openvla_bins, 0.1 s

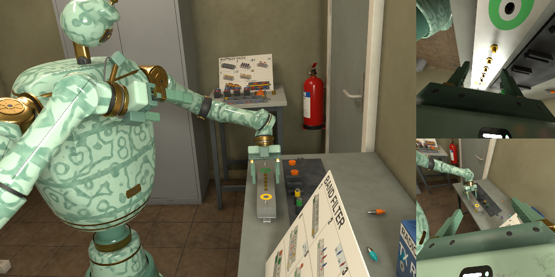R -85 -67 780, 73 6 68, 67 -27 -69, 110. L 200 146 1214, 2 99 -14, 99 -5 -16, 70. Camera 1469, -10 -94 -34

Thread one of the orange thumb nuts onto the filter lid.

128 128 128 128 128 128 255 128 123 127 128 128 128 161
